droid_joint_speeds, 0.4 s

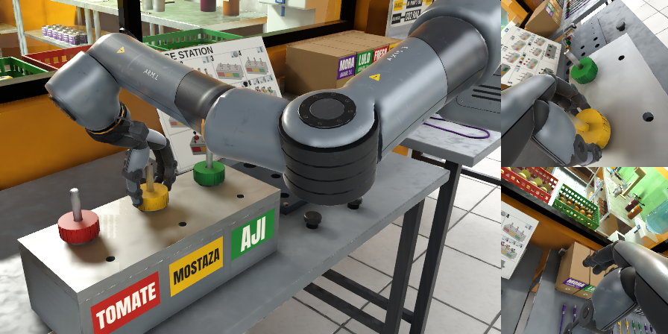R joints 12 79 31 132 74 -113 57, 433 -395 466, -1 0 -100, 90 -43 -1, 96, tips 17 -13 122, 29 106 123, 6 107 125, -18 107 121. L joints 8 70 -4 97 107 -84 -71, 480 404 152, 0 -1 -100, -15 99 -1, 47, tips 16 -16 123, 27 -80 125, 6 -79 125, -13 -42 57. Torso joints 691. Base. Camera -67 908 543, 51 -74 -43, -82 -58 3

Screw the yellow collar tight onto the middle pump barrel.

[0.00, 0.00, 0.01, 0.00, 0.00, -0.01, 0.00, 0.00, 0.000, 0.000, 0.000, 0.000, 0.000, 0.000, 0.000, 0.000, 0.000, 0.000, 0.000, 0.000, 0.66, -0.13, -0.53, -0.41, 0.00, -0.78, -1.04, 0.66, 0.000, 0.000, 0.000, 0.000, 0.000, 0.000, 0.000, 0.000, 0.000, 0.000, 0.000, 0.000, -0.001, 0.000, 0.000, 0.000]
